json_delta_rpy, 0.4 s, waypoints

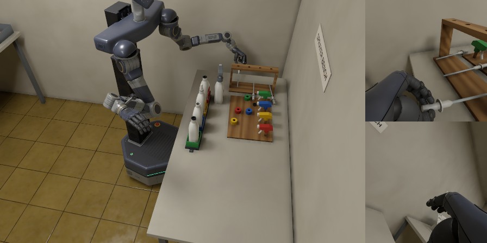R 381 -498 310, 74 -20 -65, 62 -17 76, 96, tips 15 -12 123, 21 106 124, 4 106 125, -13 107 122, -28 104 102. L 465 521 65, 23 -55 -81, -95 -32 -6, 8, tips 15 -34 124, 24 -55 125, 6 -58 126, -10 -41 58, -21 -41 53. Base. Camera 1036 -1242 1331, -37 61 -71, 87 50 -3

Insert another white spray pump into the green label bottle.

{"right": {"position": {"x": 0.1, "y": -0.7, "z": -0.4}, "rotation": {"roll": -0.1, "pitch": 0.1, "yaw": -0.5}, "ring": {"ring_x": 0.0, "ring_y": -0.1, "ring_z": 0.0}}, "left": {"position": {"x": -11.0, "y": 32.9, "z": 74.3}, "rotation": {"roll": 14.0, "pitch": -2.9, "yaw": -0.9}, "grip": 0.00, "thumb": {"thumb_x": 0.1, "thumb_y": -6.4, "thumb_z": -1.9}, "index": {"index_x": -0.5, "index_y": 2.1, "index_z": -0.7}, "middle": {"middle_x": -0.6, "middle_y": 3.9, "middle_z": -2.3}, "ring": {"ring_x": -0.1, "ring_y": -0.1, "ring_z": -0.2}, "little": {"little_x": 0.7, "little_y": 0.0, "little_z": 0.1}}, "base": {"forward": 0.4, "left": 0.6, "turn_left": 0.0}}
